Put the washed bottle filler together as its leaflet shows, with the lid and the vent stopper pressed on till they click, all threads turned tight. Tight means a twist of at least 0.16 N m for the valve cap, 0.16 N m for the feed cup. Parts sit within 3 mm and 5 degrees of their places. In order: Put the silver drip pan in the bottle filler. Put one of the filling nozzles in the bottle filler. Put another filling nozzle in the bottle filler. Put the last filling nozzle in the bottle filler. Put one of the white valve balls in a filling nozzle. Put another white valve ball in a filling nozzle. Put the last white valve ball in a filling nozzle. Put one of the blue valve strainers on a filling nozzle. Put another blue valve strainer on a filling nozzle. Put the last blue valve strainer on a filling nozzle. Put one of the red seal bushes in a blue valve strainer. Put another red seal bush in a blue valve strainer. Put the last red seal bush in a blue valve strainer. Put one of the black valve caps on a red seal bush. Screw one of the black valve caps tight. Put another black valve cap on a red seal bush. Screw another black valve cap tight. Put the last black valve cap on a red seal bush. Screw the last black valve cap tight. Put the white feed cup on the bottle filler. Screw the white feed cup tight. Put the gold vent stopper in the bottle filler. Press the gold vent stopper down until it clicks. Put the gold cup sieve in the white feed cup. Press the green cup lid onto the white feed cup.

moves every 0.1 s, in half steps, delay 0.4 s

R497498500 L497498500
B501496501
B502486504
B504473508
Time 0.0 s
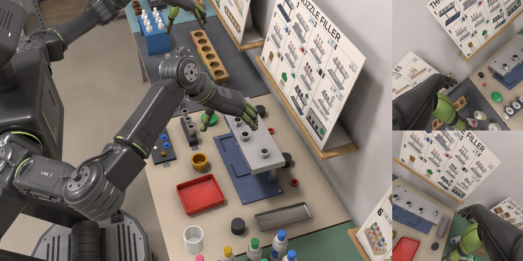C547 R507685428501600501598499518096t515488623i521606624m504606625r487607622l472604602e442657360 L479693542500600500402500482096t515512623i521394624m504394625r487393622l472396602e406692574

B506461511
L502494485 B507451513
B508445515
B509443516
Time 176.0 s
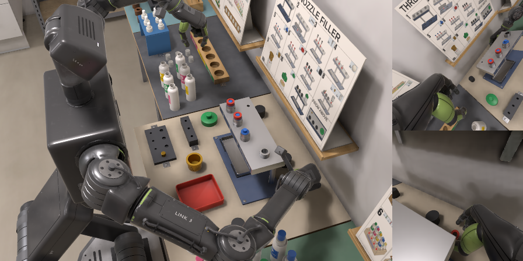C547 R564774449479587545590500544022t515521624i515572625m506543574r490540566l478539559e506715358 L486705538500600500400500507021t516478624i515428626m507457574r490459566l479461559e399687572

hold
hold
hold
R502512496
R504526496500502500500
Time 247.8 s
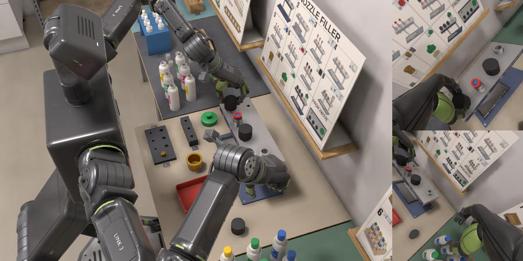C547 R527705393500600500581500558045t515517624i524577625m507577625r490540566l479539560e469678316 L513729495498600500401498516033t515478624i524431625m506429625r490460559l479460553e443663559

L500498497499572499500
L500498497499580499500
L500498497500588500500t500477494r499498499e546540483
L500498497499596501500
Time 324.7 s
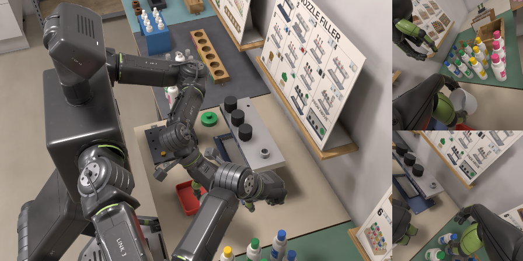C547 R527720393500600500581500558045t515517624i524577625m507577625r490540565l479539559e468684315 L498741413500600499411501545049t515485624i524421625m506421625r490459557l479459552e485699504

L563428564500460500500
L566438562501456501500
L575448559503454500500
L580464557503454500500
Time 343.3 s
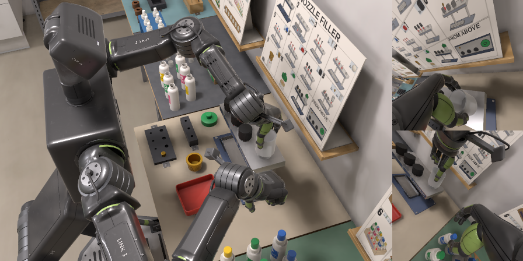C547 R527720393500600500581500558045t515517624i524577625m507577625r490540565l479539559e468684315 L536721447501600500459500409054t515490625i524421625m506421625r490460566l479461560e484670489

L497498500500504500500t501487499i499504499m500505498r500500497l500500498
L497498500500538500500t501481498i499507499m500508498
L499498501499576499500t501484498i499509499r500500497l501500497
L499498501497596500500t501482498i499511499m500511498r500500497
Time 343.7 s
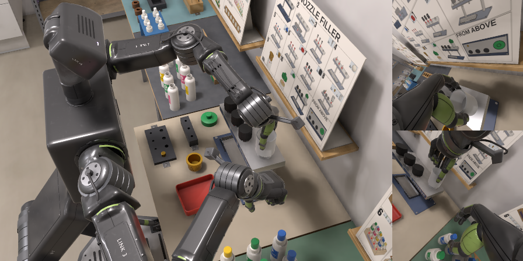C547 R527720393500600500581500559045t515517624i524577625m507577625r490540565l479539559e468684315 L536721448500600500462500408052t515491625i524424626m506423626r490460566l479461560e484670488

L499498501499600501500i499511498r500500497l501499497e494512589
L497498500500600500500t500482498m500510498r500500497
L497498500499600499500r500500497l500500498
L494498500497600500500l500500498
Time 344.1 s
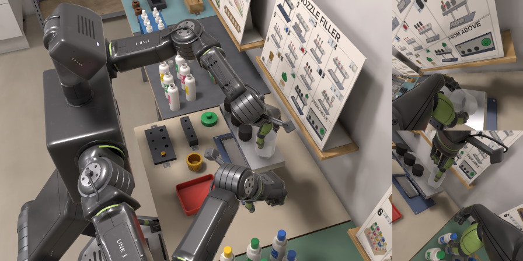C547 R527720393500600500581500558045t515517624i524577625m507577625r490540565l479539559e468684315 L536721447500600500431500428049t516488624i524424626m506424625r490460563l479461557e483668501

L494498500497600500500t499482497r500499498l500500498
L496498501497596500500e483530556
L496498501499594501500
L496498501499590501500m500510497r499499499l500499499
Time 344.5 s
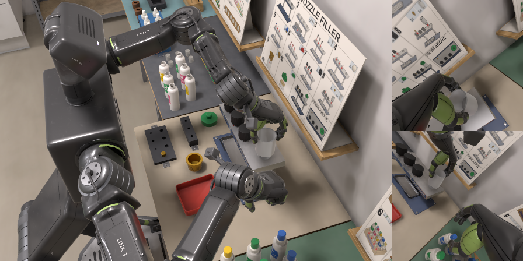C547 R527720393500600500581500558045t515517624i524577625m507577625r490540565l479539559e468684315 L536721447499600501400499503049t516488625i524425625m506424626r491460559l479460553e480673519

L497498503497588500500
L497498503499588501500
L496498504499590501500t499483498r500499499l500499499
Re501500501 L496498504499592501500e523520447
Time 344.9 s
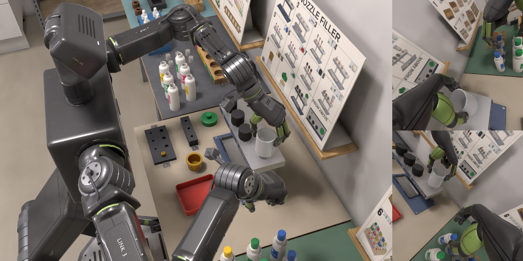C547 R527720393500600500581500558045t515517624i524577625m507577625r490540565l479539559e467684315 L536721446500600501421499561049t516488624i524424625m506424626r491459558l479460552e478680527

L498498504500596500500
L498498504500596500500
Re500502500 L496498504500588503500e523476399
L497500505500580503500e515454390
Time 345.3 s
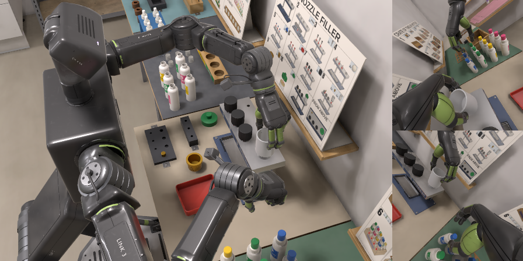C547 R527720393500600500581500558045t515517624i524577625m507577625r490540565l479539559e468684315 L536721446500600501475500597049t516488624i524424625m506424625r490458556l478459551e481688522

L498498504500558500500
L498496504500528500500
hold
hold
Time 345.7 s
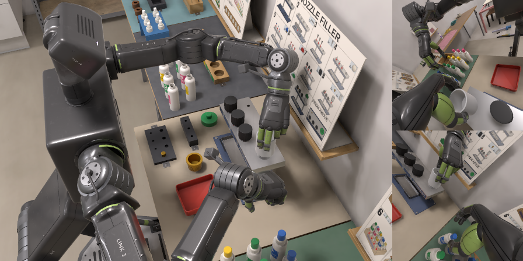C547 R527720393500600500581500558045t515517624i524577625m507577625r490540565l479539559e468684315 L535721446501600500540500591049t515488624i524424625m506424625r490458556l478458551e485683502

hold
L498498504501502501500t499492499i499506499m500505499
Lt500501500i500501500m500501500
Lt500502500i500498500m500498500
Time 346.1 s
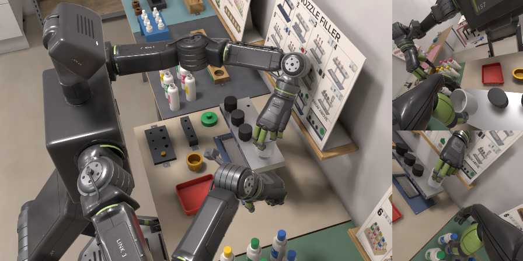C547 R527720393500600500581500558045t515517624i524577625m507577625r490540565l479539559e468684315 L535721446501600500558500582049t516487624i524424625m506424625r490458556l478458551e486682496

L498498504500496500500t500504500i500496500m500496500
L497498505501480501500t499507500i500492500m500492500r500501502l500501501
L497498505501460501500t499503500i499492500m500492499r500503503l501503503e495498563
L497498503500436500500t499500500i499495500m500496500r500501506l501502505
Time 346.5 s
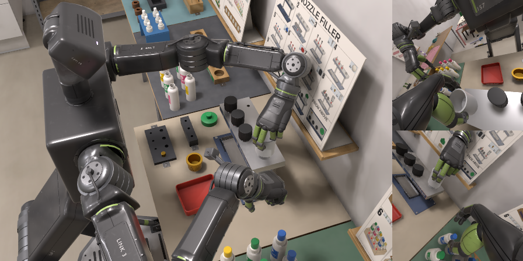C547 R527720393500600500581500558045t515517624i524577625m507577625r490540565l479539559e468684315 L535721446501600500559500581051t516489624i525422625m506422626r490458556l478458551e486682494

L496496501500416500500i499500500r500501504
L494496503500404500500m500501500r500500503l500500502e470484602
L496496501500400500500r500500502l500500502e466456582
L496496498497404500500r500500502e469432552
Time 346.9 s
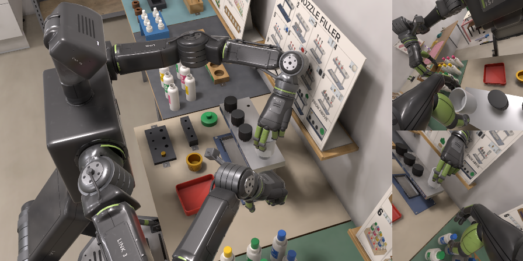C547 R527720393500600500581500558045t515517624i524577625m507577625r490540565l479539559e468684315 L536722447500600501541499591065t515494624i524414626m506414625r490460559l479461553e484682508

L496496498497412500500r500500502l500500502
L497496500499418499500r500500502l500500502
L497498500500420500500r500500502
L497498500499422501500e481416461
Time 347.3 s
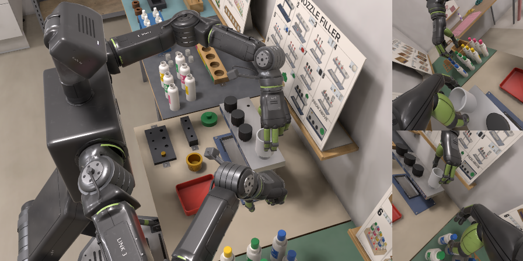C547 R527720393500600500581500558045t515517624i524577625m507577625r490540565l479539559e467685315 L536722447500600501464499593062t515492624i524415626m506415625r490460563l479461557e478673525

L496498501499422501500l501500501
L496498501500418500500e496452445
L499496501500412500500e507478442
L499498501500404500500
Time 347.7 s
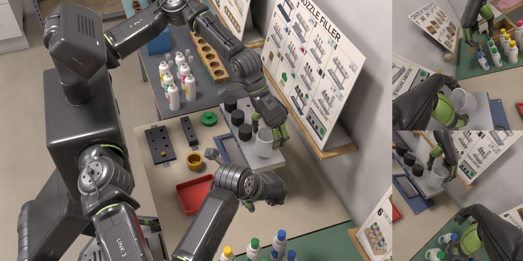C547 R527720393500600500581500558045t515517624i524577625m507577625r490540565l479539559e468685315 L536721447500600501423499563062t515492624i524415626m506415625r490460566l478461559e473656522

L499498501501396501500e523508421
L500496500503392500500e539548430
L497498500501390501500t500497500i500502500m500502500e548580433
L497500503500392500500t500495500i500505500m500505500e545596430
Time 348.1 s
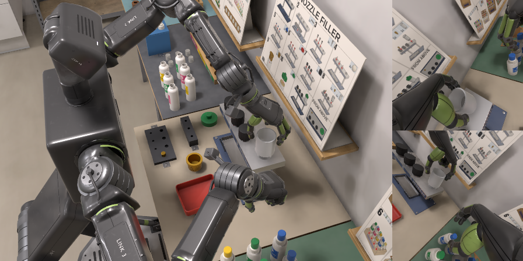C547 R527720393500600500581500558045t515517624i524577625m507577625r490540565l479539559e468685315 L536721447499600500400499506062t515492624i524415626m506415625r490460566l479461560e473648510

L497500505501394501500t500495500m500505500e533590423
L494500505501422504500t500495500i500505500m500505500
L494502503500466503500t501500500i500505500m500505500
L496500504500492500500i500505500m500505500
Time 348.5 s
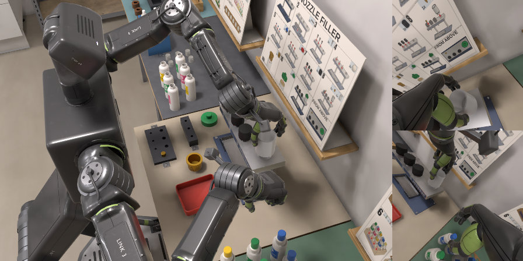C547 R527720393500600500581500558045t515517624i524577625m507577625r490540565l479539559e468685315 L536721447500600499426500433060t515491624i524416626m506416625r490460566l479461560e481662496

Lt501499500i500501500m500501500
Lt501490499i500502499m500502499r500500499l500500499
Lt501483498i500504499m500505498r500500497l500500497
L497500500500530500500t502480498i499508499m500507498
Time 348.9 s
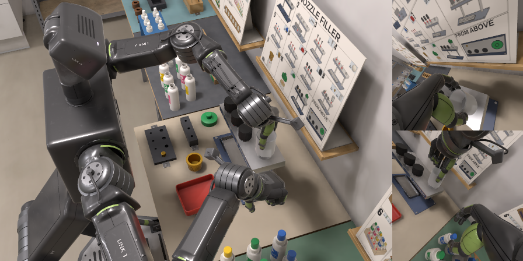C547 R527720393500600500581500558045t515517624i524577625m507577625r490540565l479539559e468684315 L536721447500600500462500408052t514490624i524422626m506422625r490460566l479461560e483669488

L499498501500570500500t502482498r500500497l501500497
L500498503499594501500t502482498i499510499m500509498r500500497l501499497e498506585
L500498503499600501500r500500497
L499498501499600499500r500500497l500500498
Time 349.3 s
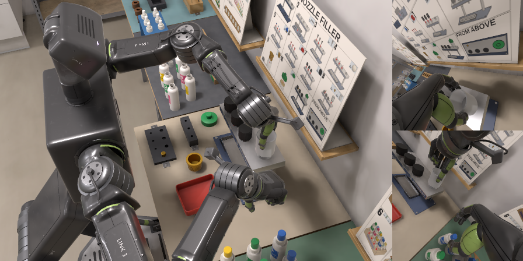C547 R527720393500600500581500558045t515517624i524577625m507577625r490540565l479539559e468684315 L536721447500600500459500409050t514488624i524423625m506423625r490460564l479461558e483668490

L497498500499600499500t500481498r500500497l500500498
L497498500497600500500
L497498500497602500500e482528573
L496498498499600499500t499481497r500499498l500499499
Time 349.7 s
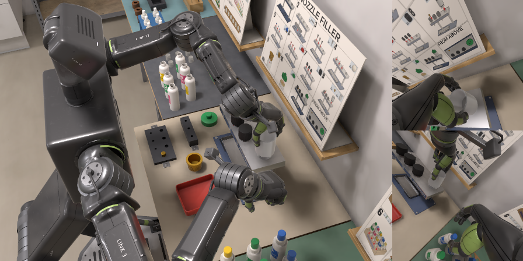C547 R527720393500600500581500558045t515517624i524577625m507577625r490540565l479539559e468685315 L536721447499600500407500463049t516488624i524424625m506424625r490460560l479460554e482669509

L497500500499596499500
L496498501499590501500
L496498501499588501500r499498499l500499499
L499498501497588500500
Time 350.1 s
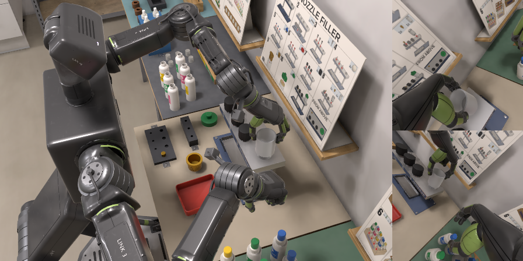C547 R527720393500600500581500558045t515517624i524577625m507577625r490540565l479539559e468685315 L536721447499600501404499527049t516487624i524423625m506424625r491460558l479460553e478675525

L497498503497590500500
L497500503499590501500
Re501500501 L497500503499596501500e527508431
L497498503499598501500
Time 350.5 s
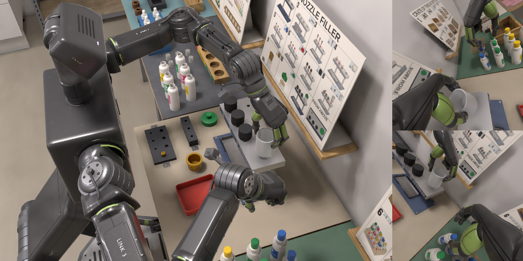C547 R527720393500600500581500558045t515517624i524577625m507577625r490540565l479539559e468685315 L536721446500600501441499581049t515487624i524423626m506423625r490458556l478459551e478684527

L496500501500590500500e525478399
L496500501500580500500t499483498i499511498r500499500e520466391
Re499498501 L497498503500566500500
L497498503500536500500
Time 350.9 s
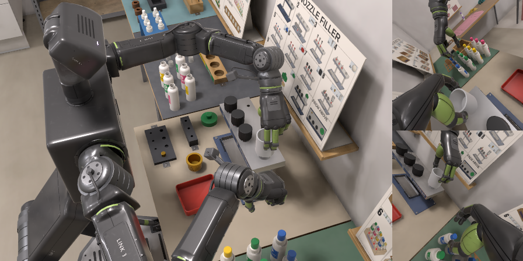C547 R527720393500600500581500558045t515517624i524577625m507577625r490540565l479539559e468685315 L536721446500600501506499600049t515486624i524422626m506423625r490458556l478458551e483687514

hold
hold
hold
L497498503501502501500t500490499i499507499m500506499
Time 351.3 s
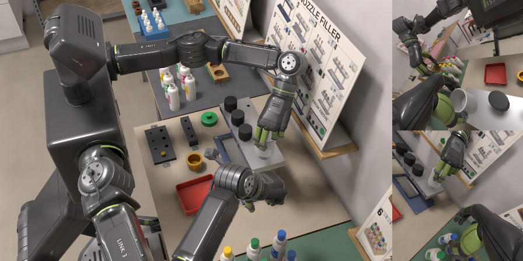C547 R527720393500600500581500558045t515517624i524577625m507577625r490540565l479539559e468684315 L535721446501600500557499582049t515487624i524423625m506423625r490457556l478458551e486682496

L497498503501500501500t500498500i500501500m500501500
L497498503501482501500t500502500i500498500m500498500
L497498505500460500500t500504500i500496500m500496500
L497500505500434500500t500506500i500493500m500493500r500501501l500501501e487502597
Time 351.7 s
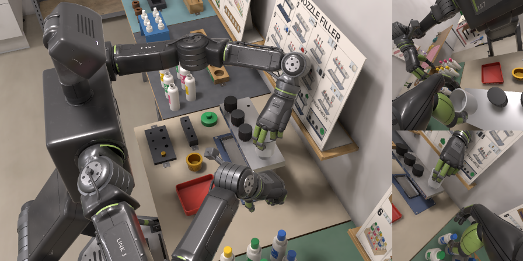C547 R527720393500600500581500559045t515517624i524577625m507577625r490540565l479539559e468684315 L535721446501600500558499582049t515486624i524422625m506423625r490457556l478458551e486682495

L497498503499416501500t500504500i499494500m500494500r500500503l501502503
L496496501499404501500i499497500r500501504l501502505
L494496500500398500500m500499500l500501503e467460583
L495496497499402499500t500499500r500503504l500500502e467436559
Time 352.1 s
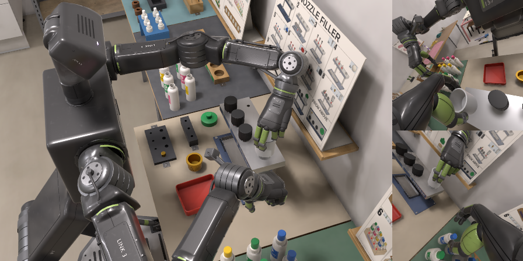C547 R527720393500600500581500558045t515517624i524577625m507577625r490540565l479539559e468684315 L536722447501600501534498594058t515491624i524417625m506417625r490457556l478459551e484683508

L496496498497412500500r500502504l500500502
L496498498497418500500e477420504
L497498500500420500500r500500502l500500502
L496496501500422500500r500500502
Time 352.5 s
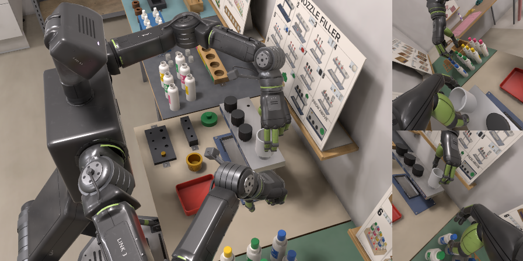C547 R527720393500600500581500558045t515517624i524577625m507577625r490540565l479539559e467685315 L536722447500600502472498596064t515493624i523414625m507414625r490458560l478461555e478675525

L496498501499420501500l501500502
L499498501499414501500e503466452
L499498501500408500500
L499498501500400500500
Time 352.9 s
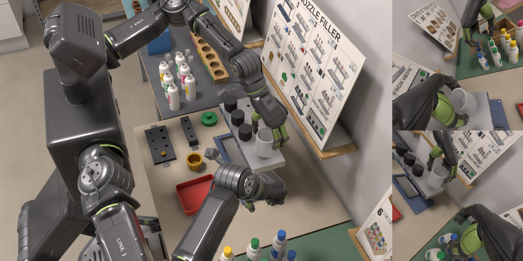C547 R527720393500600500581500558045t515517624i524577625m507577625r490540565l479539559e467684315 L536722447500600501422499563063t515492624i523414625m507414625r490460564l478461558e473658523

L499496501503394500500e524512419
L497496500501392501500e541556426
L497500500501390501500t500497500i500503500m500504500e546588429
L498500504501390501500t500495500i500505500m500505500e538588420
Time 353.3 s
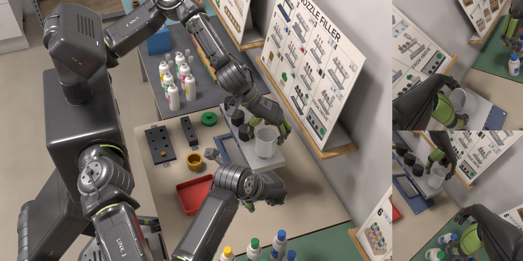C547 R527720393500600500581500558045t515517624i524577625m507577625r490540565l479539559e468684315 L536722447500600500400500493063t515492624i523414625m507414625r490460566l479461559e474651511

L496502504500392503500m500505500
L493500504501426501500t501500500i500505500m500505500
L494500503501470501500t502500500i500505500m500505500
Li500505500m500505500
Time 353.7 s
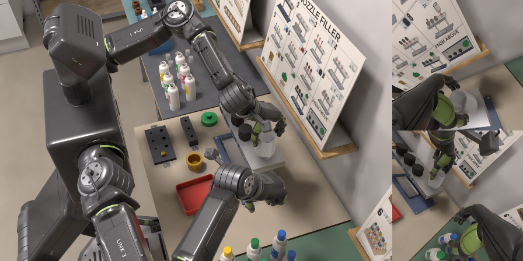C547 R527720393500600500581500558045t515517624i524577625m507577625r490540565l479539559e468684315 L536721447500600500428500430059t515490624i523416625m507416625r490460566l479461559e482665496

Li500505500m500501500
Li500502500m500499500
L496498501500502500500t500489500i500503500m500505499
L497498500500534500500t501477497i499508498m499510497r500500497l500500498
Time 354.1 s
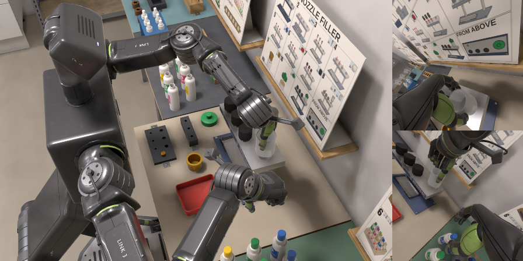C547 R527720393500600500581500558045t515517624i524577625m507577625r490540565l479539559e468684315 L536721447500600500464500407053t515490624i523422625m506422625r490460566l479461559e483669488

L497498500500574500500t502467494i499515497m499515496
L497498503499594501500t502469494r500500497l501500497e499508586
L497498503497600500500t501469493i499517496m500517495r500500497
L499498501497600500500r500500497l501499498
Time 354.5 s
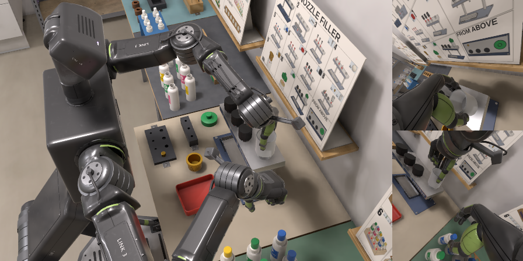C547 R527720393500600500581500558045t515517624i524577625m507577625r490540565l479539559e468684315 L536722447500600500455500411050t515488624i523424626m506424625r490460565l479461559e483668490

L497498500499600499500r500500497l500500498
L497498500499600499500
L496498501500602500500i498516497r500499497l500500498e480524571
L496498501499598501500
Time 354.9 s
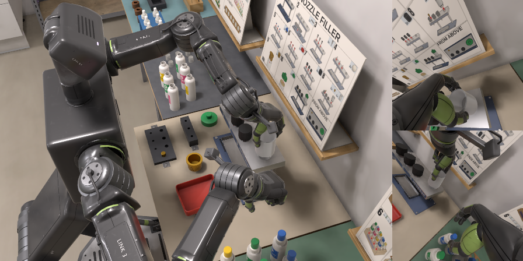C547 R527720393500600500581500558045t515517624i524577625m507577625r490540565l479539559e468684315 L536722447499600500411499455048t516488625i524424625m506424625r490460562l479461556e482670509

L496498501497592500500
L497498503497590500500r500499499l500499498
L497498503497588500500
L497498503499588501500
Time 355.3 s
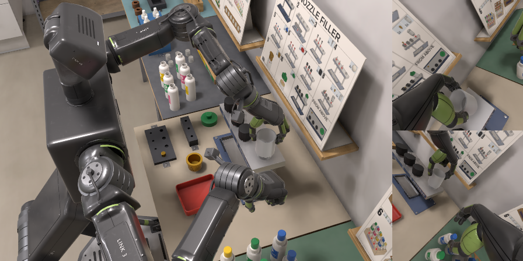C547 R527720393500600500581500558045t515517624i524577625m507577625r490540565l479539559e468685315 L536722447499600502404499527048t516487624i524424625m506424625r490460558l479460553e478675524

L497498503499590501500t500469493m500516495r499499499l500499499
L497498503499592501500e523528450
L498498504499594501500e528510432
L498498504499596501500r500499499
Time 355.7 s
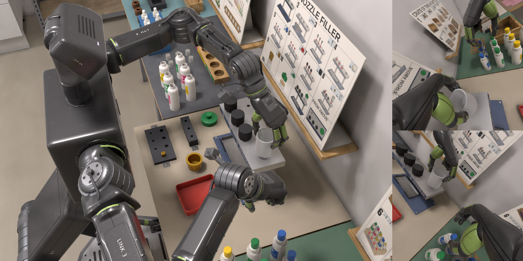C547 R527720393500600500581500558045t515517624i524577625m507577625r490540565l479539559e468685315 L536722446500600501441499581048t516487624i524424625m506424625r491459557l478459551e478684527

Re500504500 L497500503499590501500e524480401
L497500503499582501500e516460392
L497498503500562500500
L497498503500530500500
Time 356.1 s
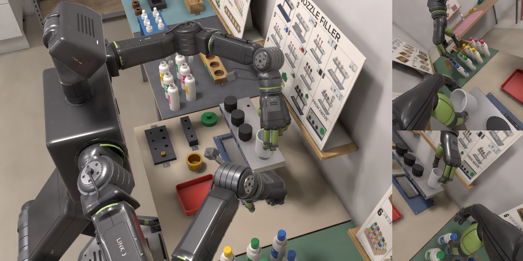C547 R527720393500600500581500558045t515517624i524577625m507577625r490540565l479539559e467684315 L535722446500600501506499600048t516487624i524424625m507424625r490458556l478458551e483688513

L496498504500508500500
Lt496469493i498518496
hold
L496498504501502501500t498484498i499509499m500508498
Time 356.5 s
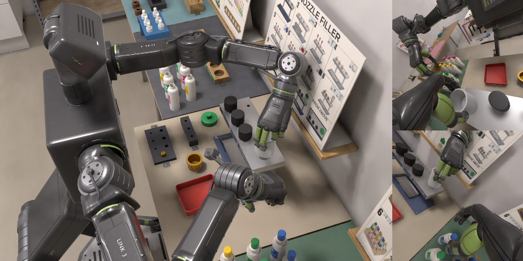C547 R527720393500600500581500558045t515517624i524577625m507577625r490540565l479539559e468685315 L535722446501600500555499584048t518487624i524424626m506424625r490457556l478458550e486682497

L496498504500504500500t501500500i501500500m500501500
Lt500502500i501498500m500498500
Lt500504500i500496500m500496500
L496498504500490503500t498507500i500492500m500491500r500501502l500501501
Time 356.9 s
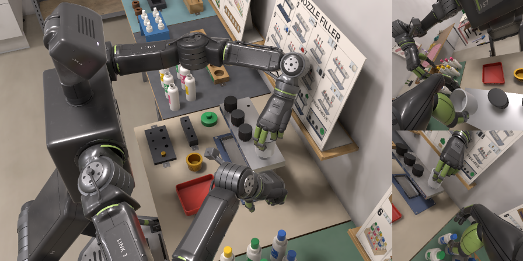C547 R527720393500600500581500558045t515517624i524577625m507577625r490540565l479539559e468685315 L535722446501600500555499583048t518487624i523423626m506424625r490457556l478458550e486682497

L498498504500472500500t498504500m501491500r500502506l501502505
L498498504500450500500t497501500i500496500m501495500r500501505l500501504
L497498503500426500500t498498500i500500499m500499500r500501503l501502504e483500595
L496496501500410500500i500501500m500501500r500500502l500501504
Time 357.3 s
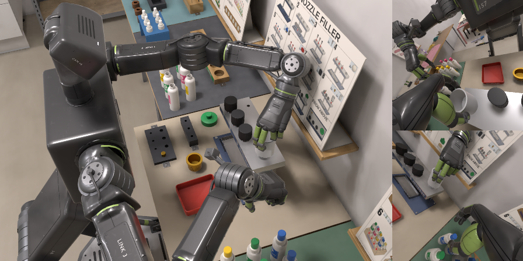C547 R527720393500600500581500558045t515517624i524577625m507577625r490540565l479539559e468685315 L535722446501600500556499583056t518491625i524419626m506420626r490457556l478458551e486682498

L496496501500404500500r500500502l501501504
L496496498499404499500t499495500i500505500m500505500r500500505l500500503e471456566
L497496497499410499500m500505500e472432541
L497496497497416500500i500504500m500505500
